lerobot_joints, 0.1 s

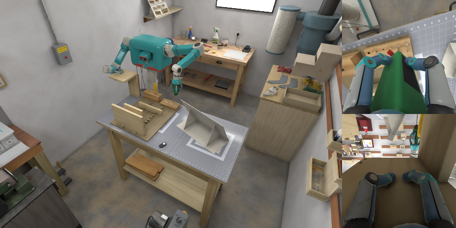R joints 28 21 -17 98 107 -62 -106, 446 -36 1232, 2 100 2, -71 0 71, 22, tips 0 -17 123, 18 0 123, 0 18 122, -18 0 123. L joints 71 108 -88 119 98 -67 -38, 320 498 1152, 0 0 -100, -48 88 0, 35, tips 0 23 121, 24 0 122, 0 -26 122, -24 0 122. Torso joints 654. Base. Camera 1670 1226 2123, -67 -39 -63, -50 86 0
{"right_j1.pos": 27.7, "right_j2.pos": 20.6, "right_j3.pos": -16.9, "right_j4.pos": 97.9, "right_j5.pos": 107.5, "right_j6.pos": -62.2, "right_j7.pos": -106.3, "right_grip.pos": 17, "right_thumb_x.pos": 0.0, "right_thumb_y.pos": -17.1, "right_thumb_z.pos": 122.6, "right_index_x.pos": 17.9, "right_index_y.pos": 0.0, "right_index_z.pos": 122.6, "right_middle_x.pos": 0.0, "right_middle_y.pos": 18.0, "right_middle_z.pos": 122.5, "right_ring_x.pos": -17.6, "right_ring_y.pos": 0.0, "right_ring_z.pos": 122.7, "left_j1.pos": 71.2, "left_j2.pos": 108.4, "left_j3.pos": -87.9, "left_j4.pos": 119.0, "left_j5.pos": 98.4, "left_j6.pos": -67.2, "left_j7.pos": -38.0, "left_grip.pos": 28, "left_thumb_x.pos": 0.0, "left_thumb_y.pos": 22.8, "left_thumb_z.pos": 121.5, "left_index_x.pos": 24.1, "left_index_y.pos": 0.0, "left_index_z.pos": 121.8, "left_middle_x.pos": 0.0, "left_middle_y.pos": -25.6, "left_middle_z.pos": 122.2, "left_ring_x.pos": -24.3, "left_ring_y.pos": 0.0, "left_ring_z.pos": 121.8, "t1.pos": 654.2, "forward.pos": 0.0, "left.pos": 0.0, "turn_left.pos": 0.0}

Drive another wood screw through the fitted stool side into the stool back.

{"right_j1.pos": 27.7, "right_j2.pos": 20.6, "right_j3.pos": -16.9, "right_j4.pos": 97.9, "right_j5.pos": 107.5, "right_j6.pos": -62.3, "right_j7.pos": -106.6, "right_grip.pos": 5, "right_thumb_x.pos": 0.0, "right_thumb_y.pos": 12.0, "right_thumb_z.pos": 102.9, "right_index_x.pos": -24.1, "right_index_y.pos": -1.0, "right_index_z.pos": 82.6, "right_middle_x.pos": 0.0, "right_middle_y.pos": -23.0, "right_middle_z.pos": 83.0, "right_ring_x.pos": 24.4, "right_ring_y.pos": -1.0, "right_ring_z.pos": 80.3, "left_j1.pos": 71.2, "left_j2.pos": 108.4, "left_j3.pos": -87.9, "left_j4.pos": 119.0, "left_j5.pos": 98.3, "left_j6.pos": -67.2, "left_j7.pos": -38.0, "left_grip.pos": 16, "left_thumb_x.pos": 0.0, "left_thumb_y.pos": -5.7, "left_thumb_z.pos": 102.0, "left_index_x.pos": -16.9, "left_index_y.pos": -1.0, "left_index_z.pos": 88.8, "left_middle_x.pos": 0.0, "left_middle_y.pos": 17.5, "left_middle_z.pos": 88.1, "left_ring_x.pos": 16.7, "left_ring_y.pos": -1.0, "left_ring_z.pos": 88.8, "t1.pos": 654.2, "forward.pos": 0.0, "left.pos": 0.0, "turn_left.pos": 0.0}
